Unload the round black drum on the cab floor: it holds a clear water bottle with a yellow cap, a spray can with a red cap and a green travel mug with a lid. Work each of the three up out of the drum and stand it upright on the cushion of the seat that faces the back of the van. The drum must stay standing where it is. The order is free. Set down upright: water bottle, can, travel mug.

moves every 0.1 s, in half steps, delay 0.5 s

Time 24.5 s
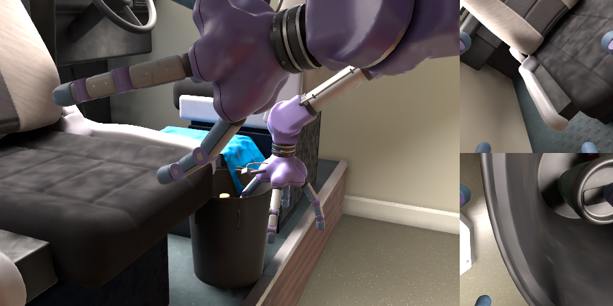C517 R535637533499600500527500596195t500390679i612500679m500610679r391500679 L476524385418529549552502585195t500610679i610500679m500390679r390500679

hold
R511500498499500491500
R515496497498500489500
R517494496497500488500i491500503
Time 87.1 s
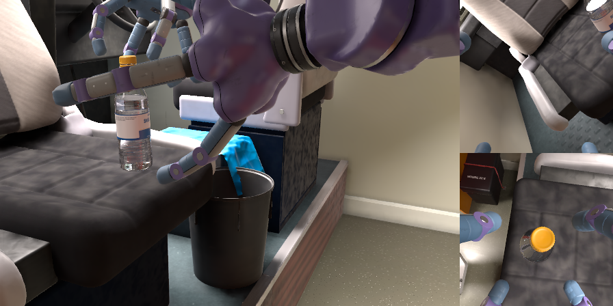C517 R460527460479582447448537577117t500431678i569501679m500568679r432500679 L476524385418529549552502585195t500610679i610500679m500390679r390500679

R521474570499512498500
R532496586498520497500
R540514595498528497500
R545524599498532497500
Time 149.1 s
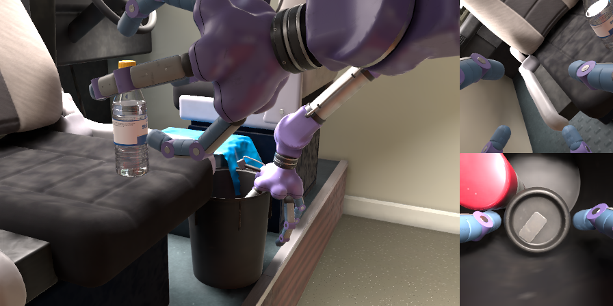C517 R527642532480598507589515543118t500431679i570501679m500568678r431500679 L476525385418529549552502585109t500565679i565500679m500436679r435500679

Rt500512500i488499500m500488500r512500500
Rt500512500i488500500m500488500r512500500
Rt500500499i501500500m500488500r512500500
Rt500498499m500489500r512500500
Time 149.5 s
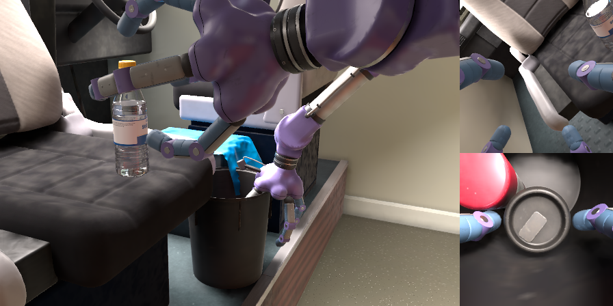C517 R527642532480598507589515542118t500431679i570501679m500568678r431500679 L476524385418529549552502585109t500565679i565500679m500436679r435500679

Rm500489501r512500500
Rm500489500r512500500
Rm500488500r511500500
Rt500508499i488500498m500492496r508500496
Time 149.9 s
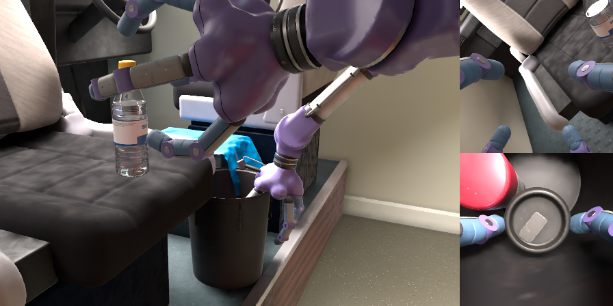C517 R527642532480598507589515542101t500438679i564501679m500559679r441500679 L476524385418529549552502585109t500565679i565500679m500436679r435500679

Rt500516497i476500495m500485492r516500492
Rt500522495i468499492m500479489r521500489
Ri471496493m500484492r516500492
R503502498500500500500t500522495i470490493m500487496r513500496
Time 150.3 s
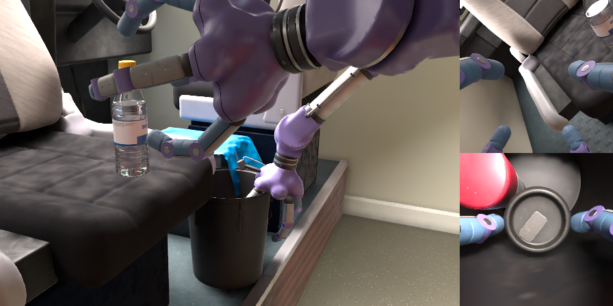C517 R527642532480598507589515542090t500436679i567500679m500546679r455500679 L476524385418529549552502585109t500565679i565500679m500436679r435500679

Ri473485493m500494499r506500499
Ri474483493
Rt500520494i474482492
hold
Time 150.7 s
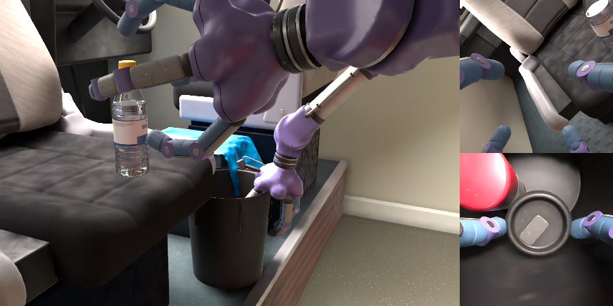C517 R527642532480598507589515543067t500442678i559507677m500528672r473500672 L476524385418529549552502585109t500565679i565500679m500436679r435500679

Ri474481493m500500501
hold
hold
Ri474479493
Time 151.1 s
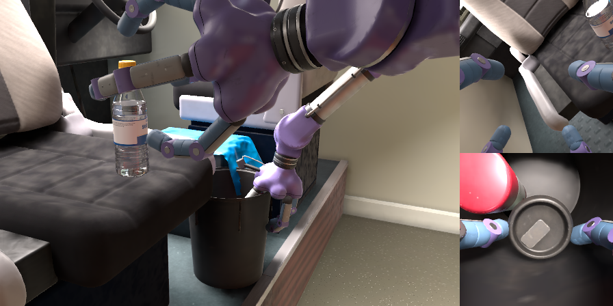C517 R526642532479598507589516543052t500444678i556511677m500516668r484500668 L476524385418529549552502585109t500565679i565500679m500436679r435500679

R506502498
R506500498
R504498500
R504496500t500519495i476478494m500503501r497500502
R502494499t500515496i482480495m500508503r492500504
R500492500t500512497i488483497m500513505r487500506
R497490499t500507499i494488499m500515507r484500507
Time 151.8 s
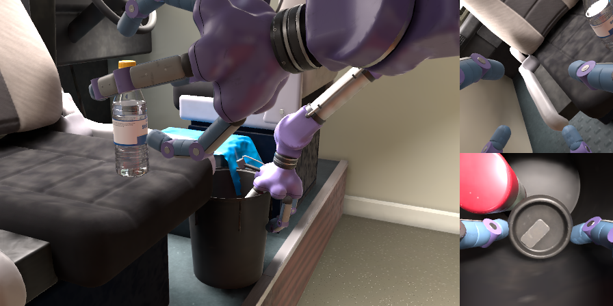C517 R526642532479597508589516543052t500444678i556510677m500516669r484500668 L476524385418529549552502585109t500565679i565500679m500436679r435500679

R496492500t500506499i494490499m500513505r487500505
Rt500504499m500507503r493500503
Ri491496498m500501500r499500500
Rt500505498i489495497m500498499r502500499
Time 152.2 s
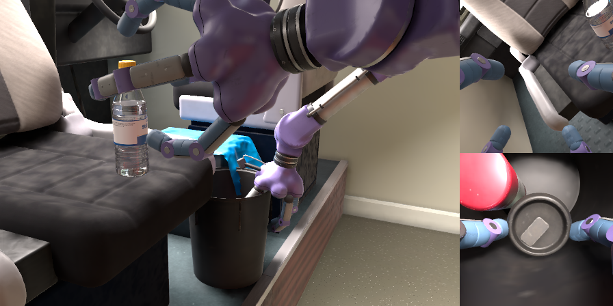C517 R527641532480598507589515543058t500443678i558506679m500521671r480500670 L476524385418529549552502585109t500565679i565500679m500436679r435500679

Rt500508498i486495497m500494498r506500498
R500498500t500504500i493498499m500498500r502500500
Rt500499500i501500500m500502501r498500501
R500498500t500497500i503499500m500506501r494500501
Rt500495500i505499500m500508501r493500501
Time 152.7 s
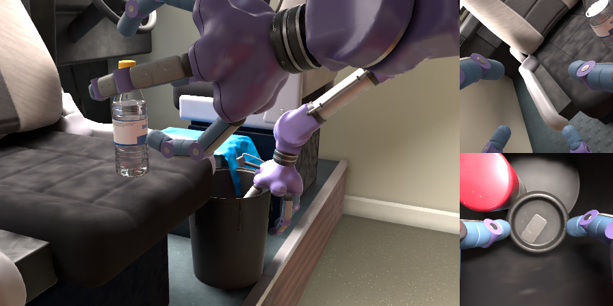C517 R527640532480598507589515543070t500445678i560501679m500534676r466500676 L476524385418529549552502585109t500565679i565500679m500436679r435500679

Rt500489500i511499500m500519501r481500501
Rt500485500i514499500m500531502r469500502
Rt500491501i508499500m500527502r472500502
Rt500498500i500499499m500517501
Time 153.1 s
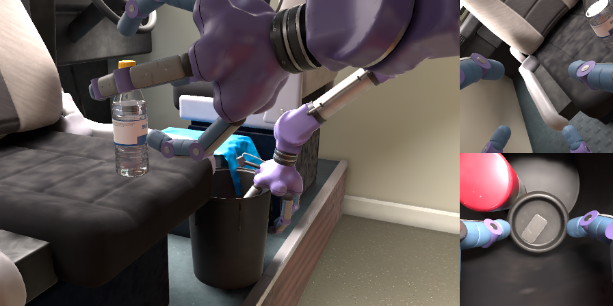C517 R527640532480598507589515542069t500444678i560502679m500533676r468500676 L476524385418529549552502585109t500565679i565500679m500436679r435500679

Rt500501500m500507500r492500500
Ri497500500m500503500r497500500
hold
hold
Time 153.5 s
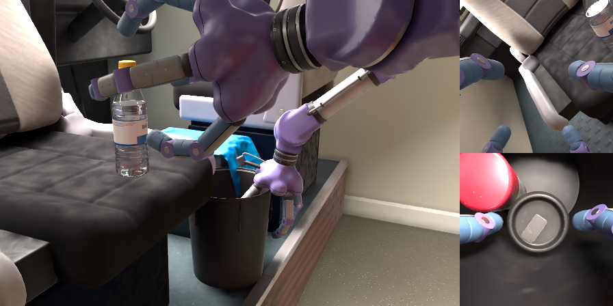C517 R527640532480598507589515542107t500431678i572501679m500557678r443500678 L476524385418529549552502585109t500565679i565500679m500436679r435500679

R501502502
R503506501501500497500
R503508501
R502508499499500498500
R503508501
hold
